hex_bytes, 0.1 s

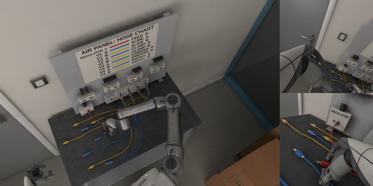R -193 1595 605, -23 94 -24, -68 1 73, 12, tips 16 30 122, 18 70 123, 7 47 80, -11 44 72. L -405 1151 245, 50 59 64, 82 -8 -57, 13, tips 16 -30 122, 18 -72 123, 7 -47 80, -11 -43 71. Base. Camera 1598, 2 87 50, 100 -2 0

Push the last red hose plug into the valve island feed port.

800800800800800800EDE80080D8008007E6800800800800800800800800800800800800800E10800800800800800800800800800800800800800800800
